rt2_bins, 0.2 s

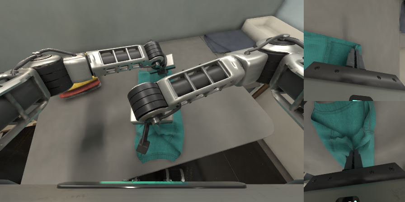R 299 -7 847, 28 -8 -96, 0 100 -8, 3. L 574 -66 819, 51 -30 -81, -2 -94 34, 3. Base. Head 0 56. Camera 111 0 1245, 56 0 -83, 0 -100 0

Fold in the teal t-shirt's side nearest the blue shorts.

0 128 130 125 128 128 128 243 128 129 127 126 129 129 243 128 128 128 128 128
